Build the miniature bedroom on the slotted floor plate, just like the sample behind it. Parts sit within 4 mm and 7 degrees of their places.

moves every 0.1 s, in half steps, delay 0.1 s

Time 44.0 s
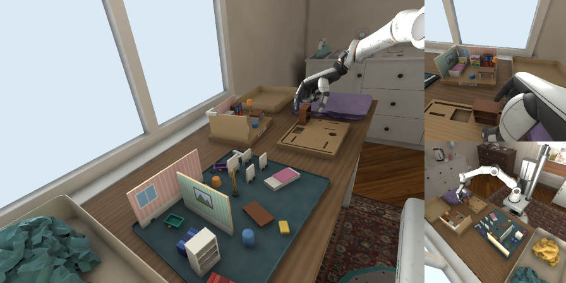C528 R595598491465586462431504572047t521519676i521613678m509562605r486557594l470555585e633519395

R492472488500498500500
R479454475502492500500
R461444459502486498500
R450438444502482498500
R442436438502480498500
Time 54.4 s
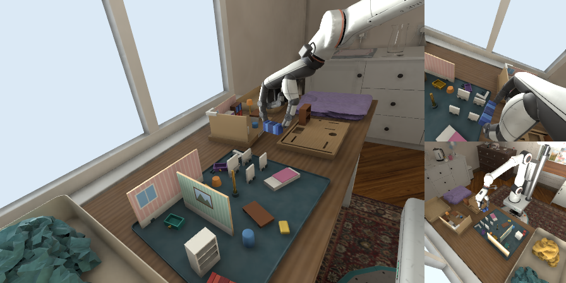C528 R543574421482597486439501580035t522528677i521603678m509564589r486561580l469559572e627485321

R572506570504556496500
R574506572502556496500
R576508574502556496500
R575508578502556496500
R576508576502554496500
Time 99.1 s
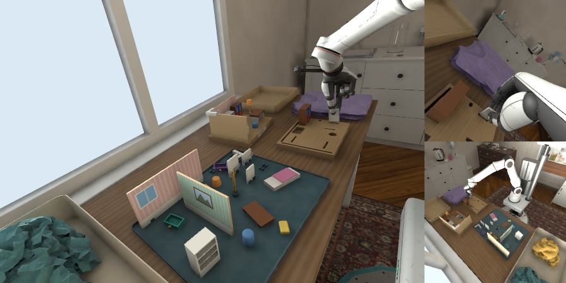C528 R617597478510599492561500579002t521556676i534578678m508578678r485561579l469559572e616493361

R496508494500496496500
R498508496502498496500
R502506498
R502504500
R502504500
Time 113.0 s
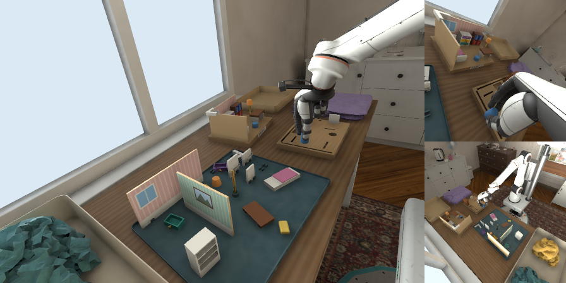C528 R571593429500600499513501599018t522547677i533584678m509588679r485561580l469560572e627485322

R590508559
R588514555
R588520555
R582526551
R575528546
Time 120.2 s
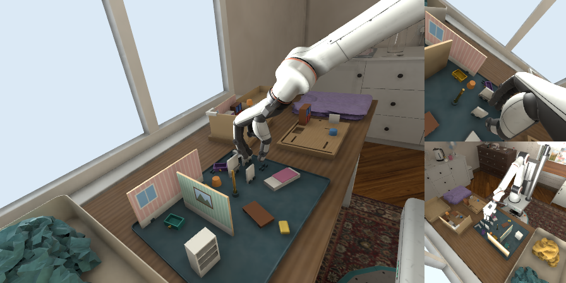C528 R519593401502600501428501569030t521541677i534592678m509592678r486557594l469556585e621485328

hold
R498502498
hold
hold
hold
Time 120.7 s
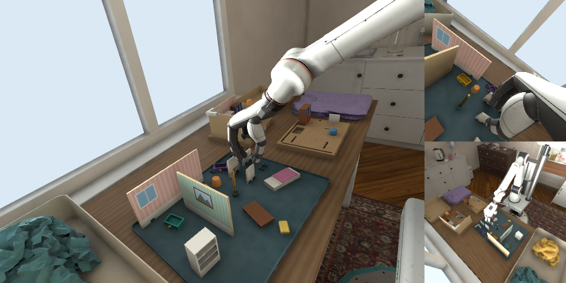C528 R516593399500600500426500567030t521541677i534592678m509592678r486557594l469556585e620485328

hold
R504502500
hold
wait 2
R502516500t500505500i500494500m500494500
R502532500
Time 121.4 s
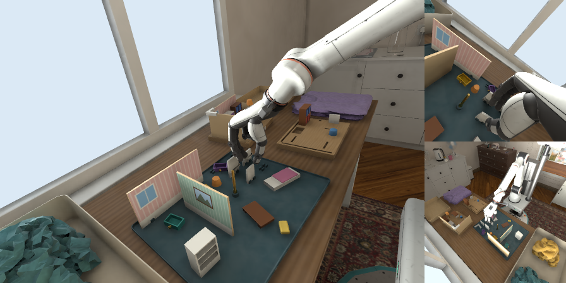C528 R516593399500600500426500567030t521541677i534592678m509592678r486557594l469556585e620485328

R502540502t500501500i500499500m500499500
R502538502t500505499i500498499m500498499r500500499l501500499
R502532500t500502500i500499500m500499500r501500500l501499500
R502524498r500500501
R502514500r500500501
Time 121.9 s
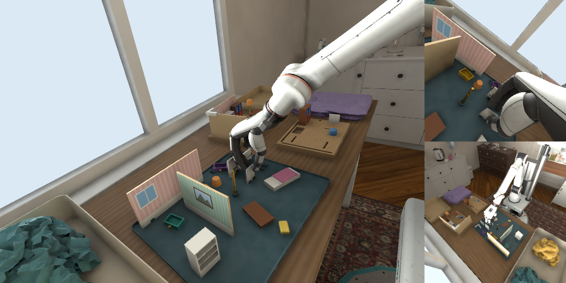C528 R516602400500600500426500567018t521547676i534586678m509587678r486557593l470556584e616486331

hold
hold
hold
Rt500505500i500494500m500494500
hold
Rt500505500i500494500m500494500
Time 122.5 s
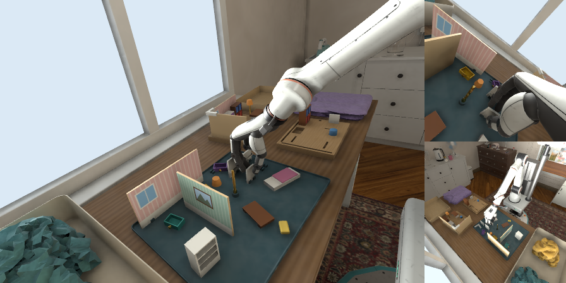C528 R516604400500600500426500567016t521548677i534584678m509585678r486557594l470555585e616486332

Rt500505500i500494500m500494500
Rt500505500i500494500m500494500
Rt500501499i500498499m500499499
Rt500506498i499497498m500498498r500500498l500501499
Rt501511496i499496498m500496497r500500496l501500496
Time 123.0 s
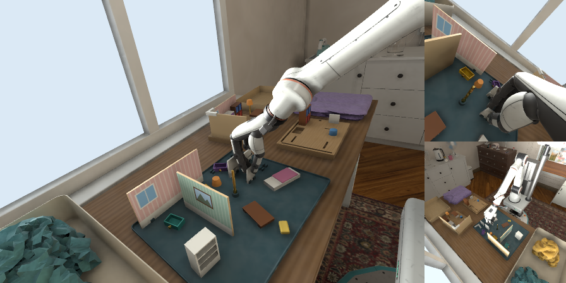C528 R516604400500600500426500567004t521552677i534577679m509577679r486557594l470555585e616486332

Rt501513496i499494498m499494497r500500496l501501496
Rr500500496l501501496
Rr500500496l501501496
Ri498494498r500500496
Rr500501496l500501497
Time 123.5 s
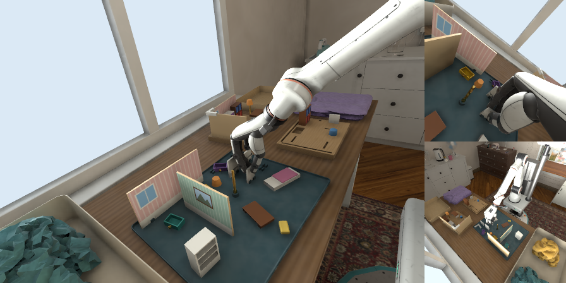C528 R516604400500600500426500567002t521554676i534577678m508577678r486557588l471557579e616486332

Rr500501496l500500497
Rr499501496l500501497
R502490498
R502470498r499501497l500501498
R508452504500502500500
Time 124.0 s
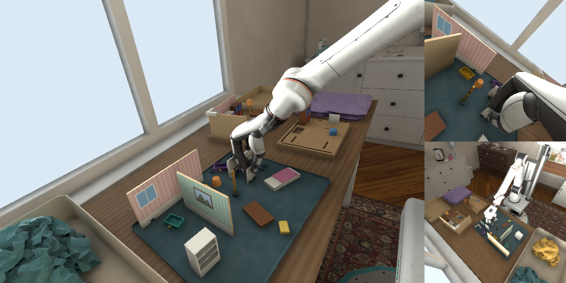C528 R516603400500600500426500567002t521554676i534577678m508577678r486558582l470558574e616486331

R521440517500508500500r500502498l500501498
R545448531502516500500
R571470546502526498500
R582492555500532496500r499502499
R582500559502534496500
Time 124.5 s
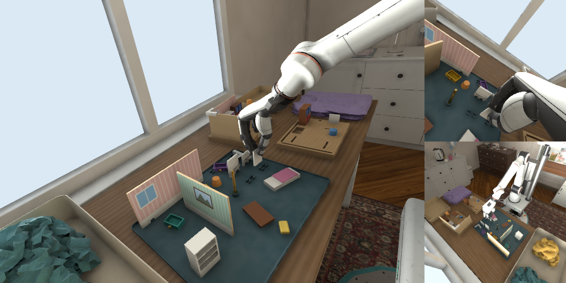C528 R526590406500600501435499576002t521554676i534577678m508577678r486560580l469559572e625485325

R578504557502536496500
R574504550502536494500
R570504548502536494500
R570504548502536494500
R566504548502536492500
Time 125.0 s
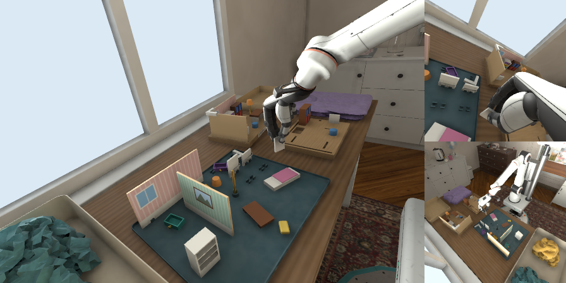C528 R546590421502600501463500593002t521554676i534577678m508577678r485561579l469559572e627485323

R565504546502536492500
R565504546502536494500
R565504546502536494500
R567504546502536494500
R565504546502536494500
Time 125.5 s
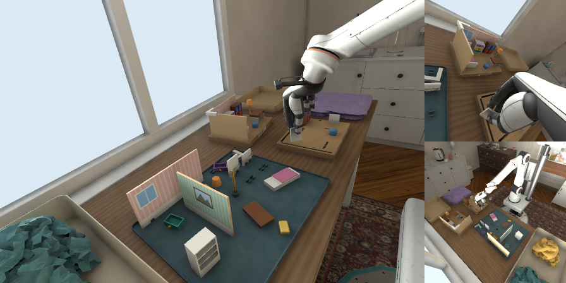C528 R564590434505600499496501600002t521554676i534577678m508577678r485561579l469559572e624485326

R566504548500536494500
R568504548500536494500
R570504550500536494500
R572504552500536494500
R576504556500536494500
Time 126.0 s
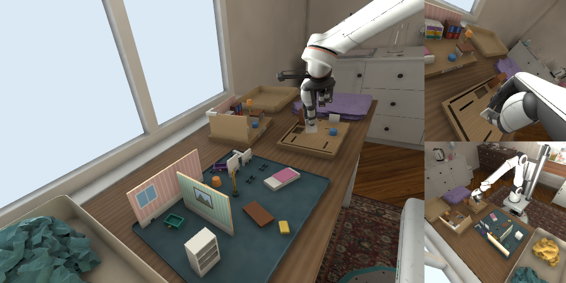C528 R583590447508600497530501595002t521554676i534577678m508577678r485561579l469559572e620486334

R582504559500536494500
R582508559500532494500
R578512557500528494500
R557522540500520496500
R531536519
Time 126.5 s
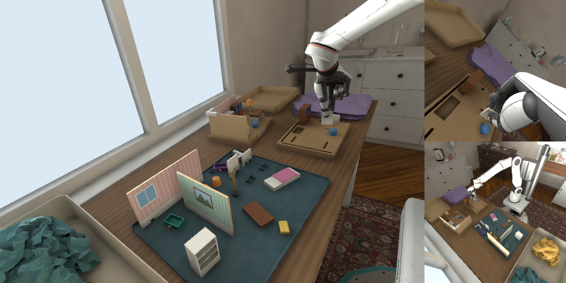C528 R604591463509599492558501582002t521554676i534577678m508577678r485561579l469559572e616488348

R508534504
R500520500
hold
hold
hold
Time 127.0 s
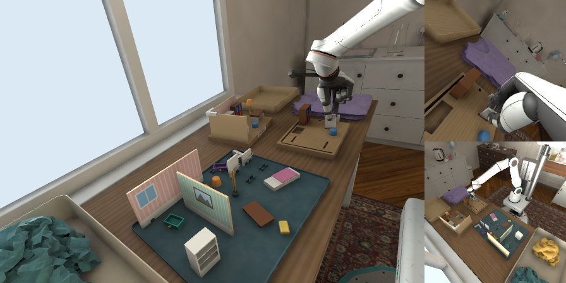C528 R608597465510599492561500579002t521554676i534577678m508577678r485561579l469559572e615490353

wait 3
R500500498
Rt502512496i498493497m500495498
hold
hold
R500504496
R500508494502500500500
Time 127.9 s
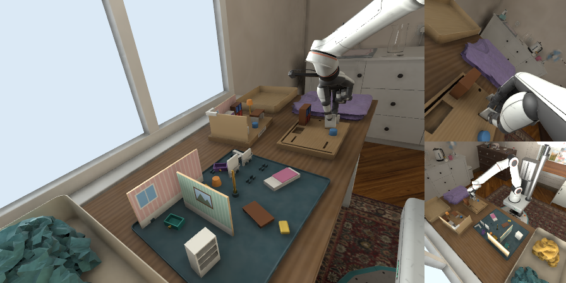C528 R608597465510599492561500579001t521555676i533577678m509578678r485561579l469559572e615490353

R500508496
R500506500
hold
R502504500
R502506500
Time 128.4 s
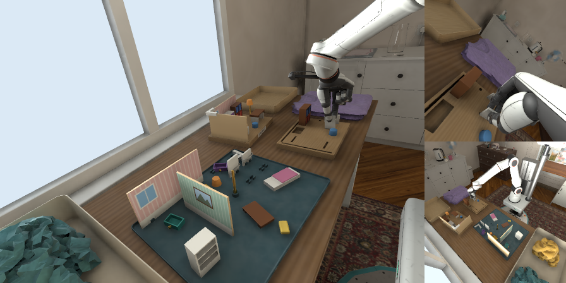C528 R607598465510599493561499579001t521555676i533577678m509578678r485561579l469559572e615490353

R502506500
R500506500
R498506500
R496506502
hold
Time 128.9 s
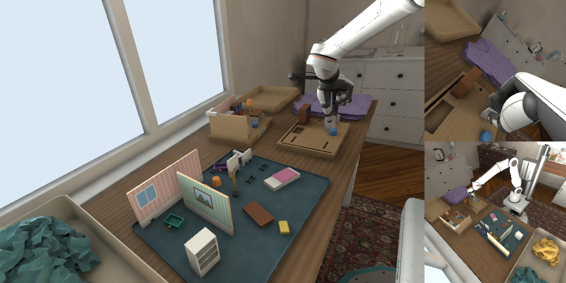C528 R608599465510599493561499579001t521555676i533577678m509578678r485561579l469559572e615490353

R502508496504500506500
R506510492510500510500
R510510490512500512500
R508510490510500514500
R504508494506500508500
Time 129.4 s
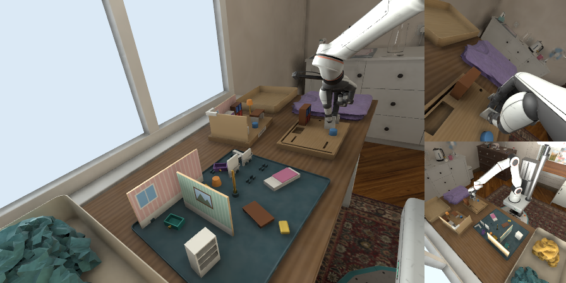C528 R608599465504600499561499579001t521555676i533576678m509578678r485561579l469559572e617489350

hold
hold
R500502496
R500498496
R500496498
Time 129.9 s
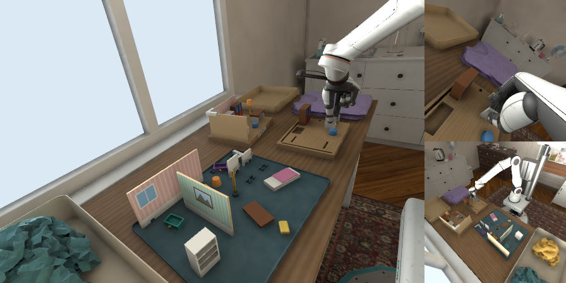C528 R609599465500600501561499579001t521554676i533576678m509578678r485561579l469559572e618488348

R498494500
R498496500498502498500
R496498500496502494500
R496500502496500490500
R496500502496500490500
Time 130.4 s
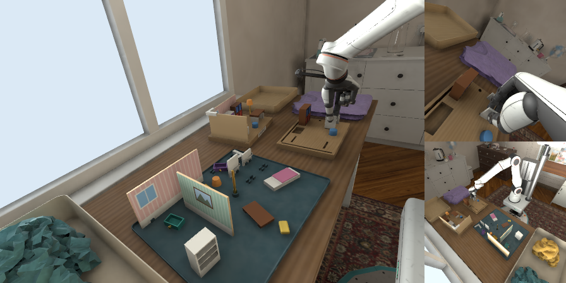C528 R608598464502600499562499579001t521554676i533576678m509578678r485561579l469559572e618488348

R496502500496502492500i499494498m500494497
R496502500496502492500
R498500500496502490500
R498502500496500490500
hold
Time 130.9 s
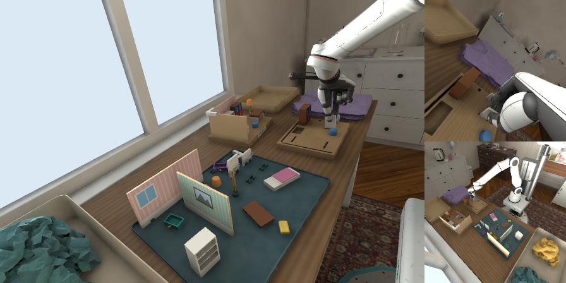C528 R608598465511599496562496578001t521554676i533577678m509577678r485561579l469559572e615490352

hold
hold
R500504500
R500506502
R500506502500498498500
R502506500
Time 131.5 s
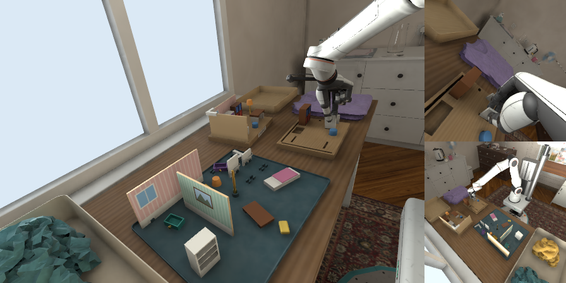C528 R607598465514599495562495578001t521554676i533577678m509577678r485561579l469559572e614490353

R502506500500500500500
R502506500
R498506500
R496506498
R496504500
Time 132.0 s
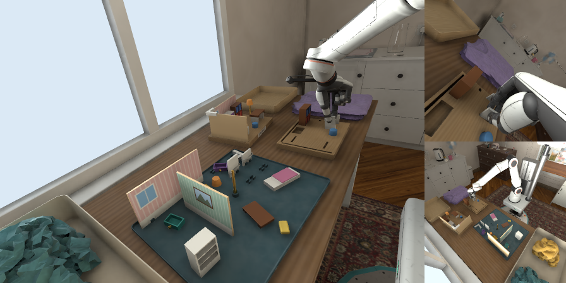C528 R608600466514599495562495579001t521554676i533577678m509577678r485561579l469559572e614490354

hold
R502502498506500506500
R506504494510500512500
R510504490512500514500
R510504490512500512500
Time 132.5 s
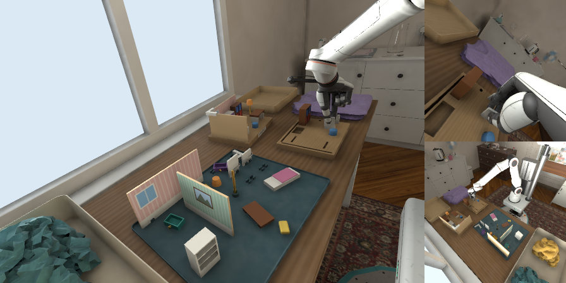C528 R607600465510599498562495578001t521554676i533577678m509577678r485561579l469559572e615490352

hold
hold
hold
hold
R500508498
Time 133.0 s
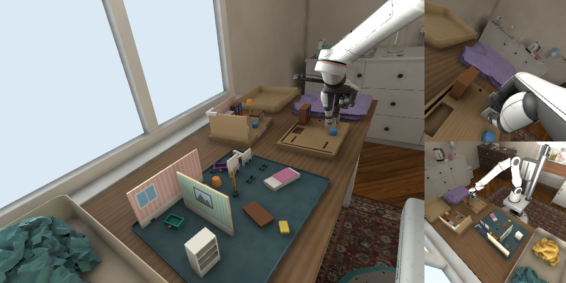C528 R608601465504600503562495578001t521554676i533577678m509577678r485561579l469559572e617488348

R500516498
R500518500
R500514500
hold
R500504498
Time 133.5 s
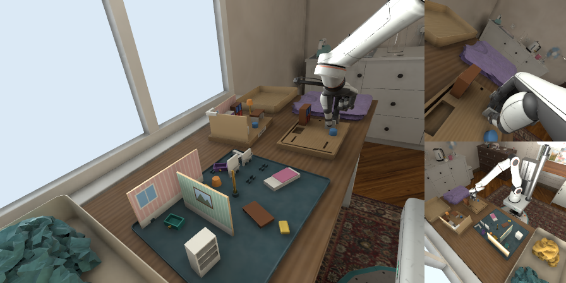C528 R608603465505600503562494578001t521554676i533577678m509577678r485561579l469559572e617489350

hold
hold
Rt501506498i500497499m499497499
Rt499500500i500499500m500499500l500500501
Rt500499500i500501500m500501500l500500501
Rt500499500i500502500m500502500l501500500
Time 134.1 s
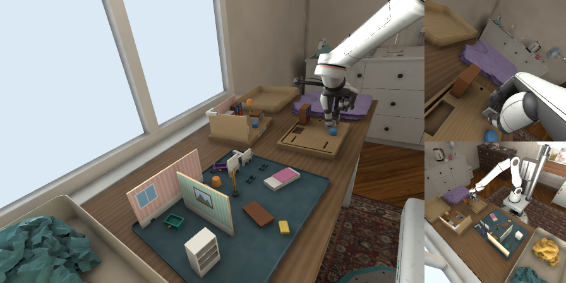C528 R608603465505600503562494578003t521553676i534577678m509578678r485561579l468559572e617489350

Rt501499500i500503500m500503500l501500500
Rt501498500i500503500m500503500
Rt500495500i500506500m500506500r501497504l501498503
Rt500496500r501496505l501497505
Rr500500507l501498508
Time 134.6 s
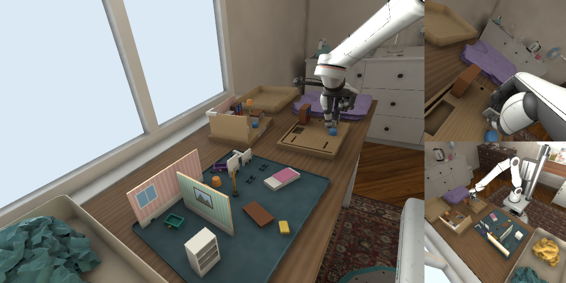C528 R608604465505600503562495578013t521549676i534583678m509584678r486559582l469558574e616489350

Rr500499505l500500505
Rl501500503
Rr500500503l501500502
R500490498r500500503l501500502
R498468498r500500503l500500502
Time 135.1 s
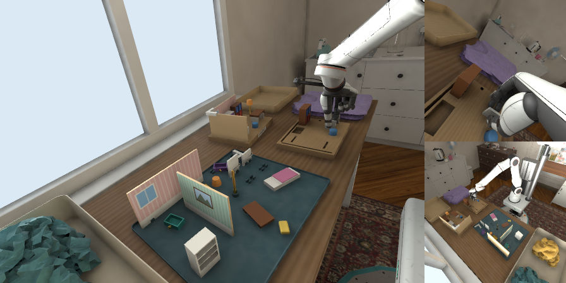C528 R608604465505600503562495578016t521548676i534585678m509586678r486558589l470556581e616489350

R484452485500498502500r500500503l500500502
R459446467500492502500r500500503
R438448450500488500500l501499501
R426452442498486500500l501499501
R418460437496484500500
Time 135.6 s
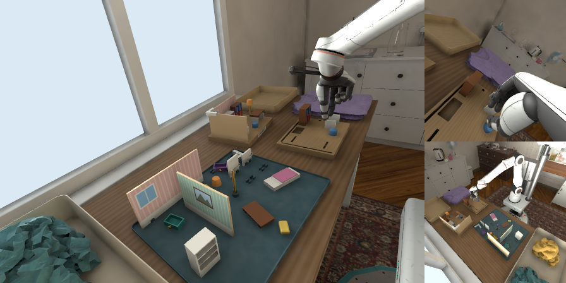C528 R598590457504600504557494582016t521548676i534585678m509586678r486557593l470556584e619486340

R414468435496482502500
R412482433498480502500
R414492433498478502500
R410498433496478502500
R410502431496478502500
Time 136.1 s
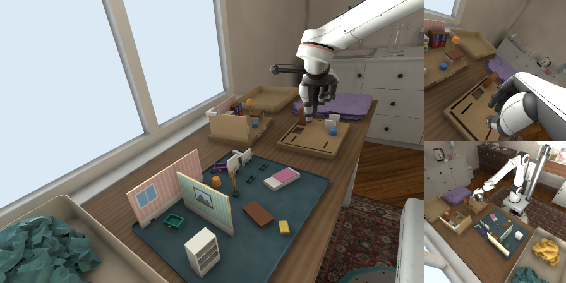C528 R575583439503600505542495591017t521548676i534585678m509586678r486557594l470555584e622485328

R412504433496478502500
R412504433496478504500
R410504433496476504500
R412504433496476502500
R410502431496478502500
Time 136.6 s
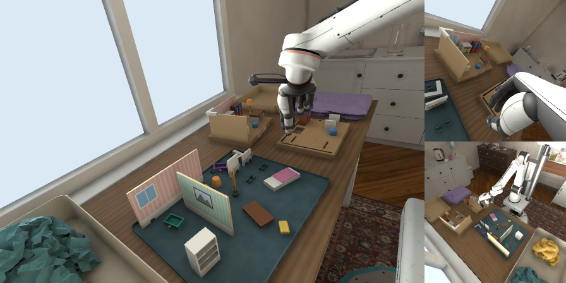C528 R550583420502600504522496597017t521548676i534585678m509586678r486557594l470555584e624485326

R412504433496478502500
R410504435496478504500
R410504433496480504500
R410502433496480502500
R410504433496480502500
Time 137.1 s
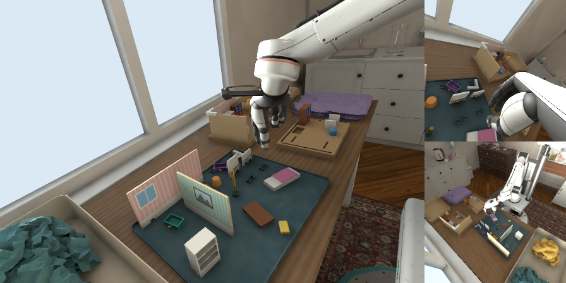C528 R526583401501600502503498600017t521548676i534585678m509586678r486557594l470555584e619485328

R414504435496482502500
R418504439496486502500
R432504448496488502500
R445504460
R469502477498496504500
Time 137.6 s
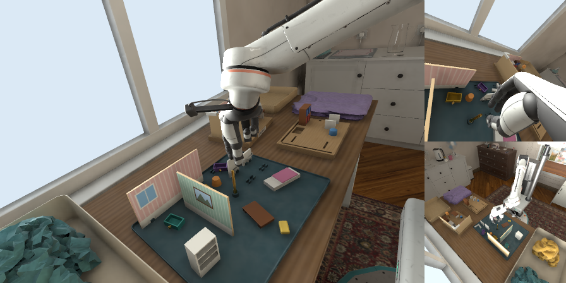C528 R505583385501600501489500599017t521548676i534585678m509586678r486557594l470555584e608487329

R488502492
hold
R502502500
R502502500500498500500
hold
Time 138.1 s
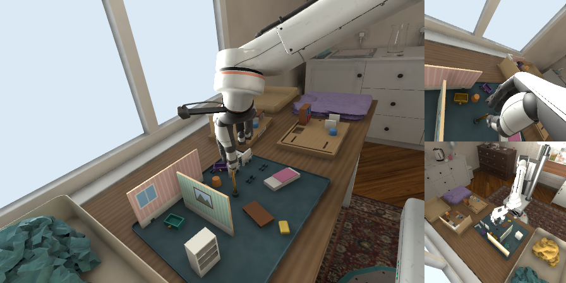C528 R502583383500600500488500599017t521548676i534585678m509586678r486557594l470555584e606487329

hold
hold
hold
R504500502
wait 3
R502518502
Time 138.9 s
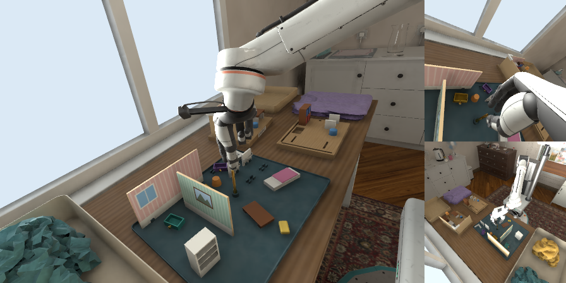C528 R502583383500600500487500599017t521548676i534585678m509586678r486557594l470555584e606487329

R502536502500502502500
R504546500
R504544500
R502536500
R502526500
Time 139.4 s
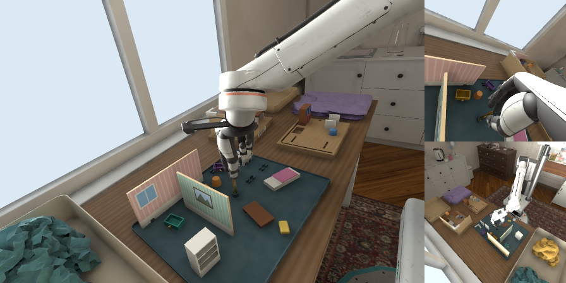C528 R502593383500600500488500599017t521548676i534585678m509586678r486557594l470555584e604488330

R502514500
hold
hold
Rt500502500i500497500m500497500
Rt500504500i500495500m500495500
R502502500t500504500i500495500m500495500
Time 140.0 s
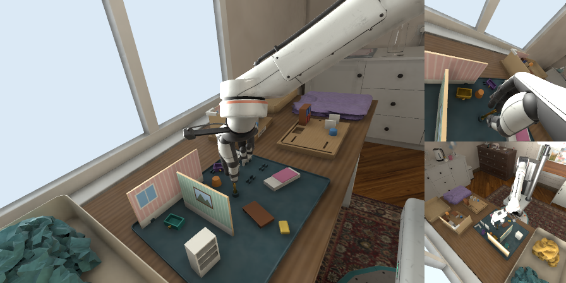C528 R502595383499600500488500599014t521549676i534583678m509584678r486557594l470555584e602488330

Rt500504500i500494500m500495500
Rt500504500i500494500m500495500
Rt500504500i500494500m500494500
Rt500504500
Rt500504500
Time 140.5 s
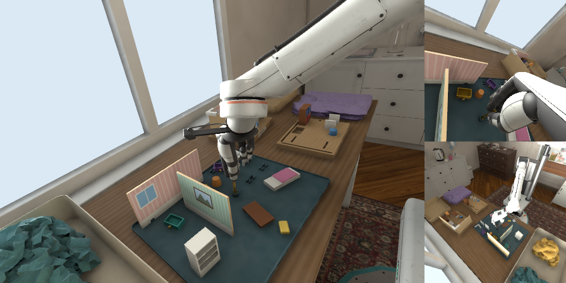C528 R502595383499600500488500599000t521555677i534574679m509575678r486557594l470555584e602488330

Rt500501499i499498499m500499499
Rr500500498l500500498
Rr500500497
Rt500502500i500498500m500499500l500501498
Rt500502500r500500498
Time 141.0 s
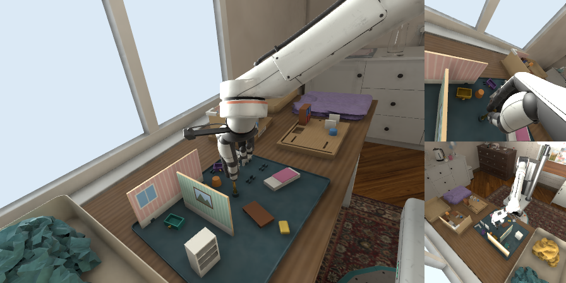C528 R502595383499600500488500599000t521555676i533573678m509574678r486557591l470556583e602488330

Rl501500499
hold
R502498500
R504478502
R510458506
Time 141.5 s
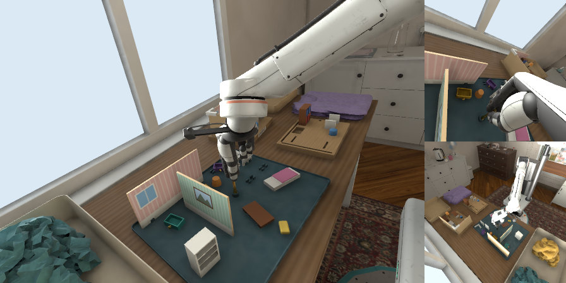C528 R502595383500600500488500599000t521556676i534573679m509574678r486557590l470556581e602488330

R531452527
R556458552500502500500
R572466568500504500500
R580472575500506500500
R582480575500506500500
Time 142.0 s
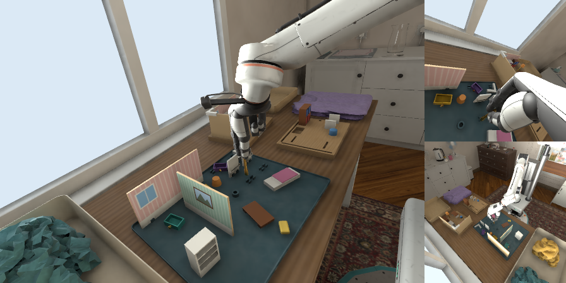C528 R514583395499600500490500599000t521556676i534572678m509574678r486557590l470556581e613486329

R582486577502506500500
R582494577502506498500
R584500577502506498500
R582500577502506498500
R580502575502508498500
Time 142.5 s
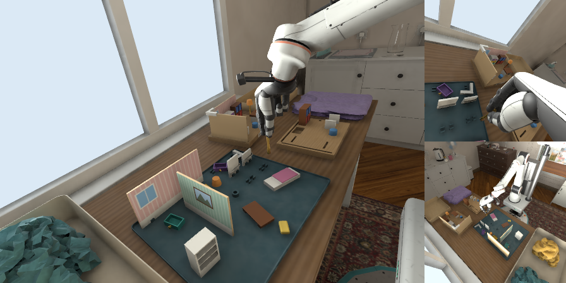C528 R536580416499600499495501600000t521556676i534572678m509574678r486557590l470556581e623485327

R582502577502508500500
R583502579502508500500
R582500577502508498500
R581502579504508498500
R581502579504506498500
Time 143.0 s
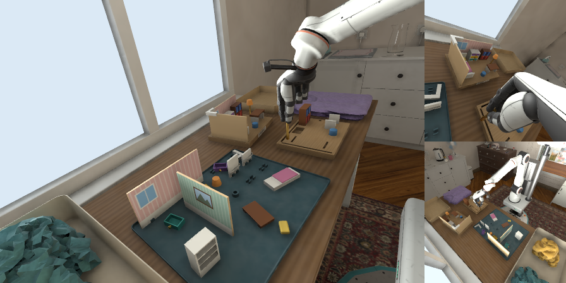C528 R558580438499600499502501600000t521556676i534572678m509574678r486557590l470556581e623485327

R582502577502506498500
R582502577502508498500
R583504579502508498500
R580506577502506498500
R581508579502506498500
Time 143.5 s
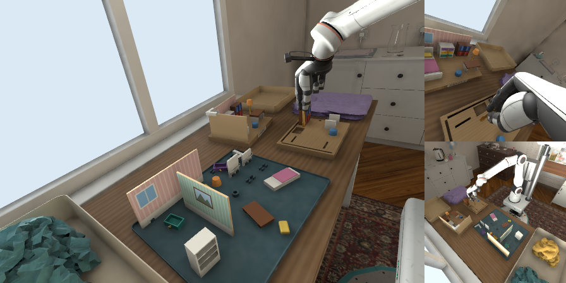C528 R580580459499600499507501600000t521556676i534572678m509574678r486557590l470556581e621486334

R580516577504506498500
R578522575504506498500
R574526570502506500500
R568526564502504500500
R554522552504504498500
